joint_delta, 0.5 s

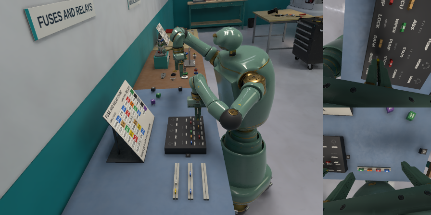R joints 142 30 -95 106 -93 116 -142, 421 -101 257, 0 0 -100, 0 -100 0, 110. L joints 93 49 -69 133 142 -132 27, 392 185 83, 1 1 -100, 97 -26 1, 4. Torso joints 214. Base. Camera 724 1247 765, -11 -87 -48, -98 17 -8

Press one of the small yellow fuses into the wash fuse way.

R499500500500500499500500 L469495507506472507500496 B500500500
